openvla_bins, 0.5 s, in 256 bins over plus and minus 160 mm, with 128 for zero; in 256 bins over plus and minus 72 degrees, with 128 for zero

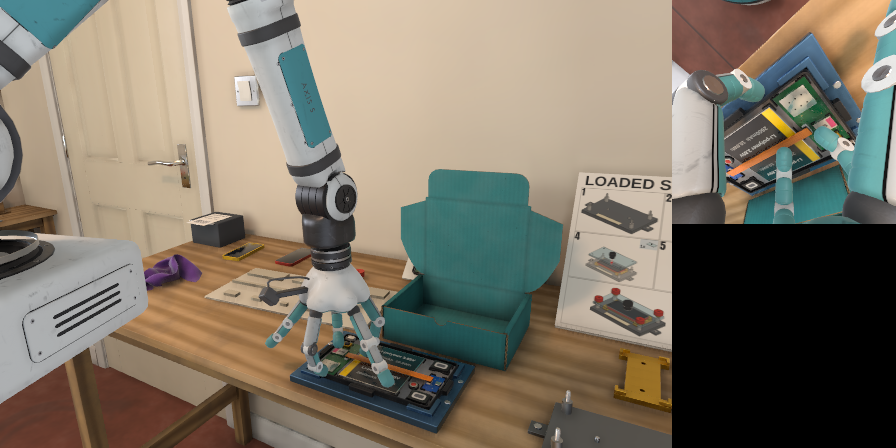R 4 203 749, 7 97 25, 58 -24 78, 67, tips 0 -42 145, 109 -35 133, 24 32 143, -25 35 145, -107 -34 135. Base. Camera 442, -4 -96 -27

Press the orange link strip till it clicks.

128 138 130 128 128 128 125 128 127 128 128 128 128 129 130 129 127 129 128 128 128 128 128 128 128
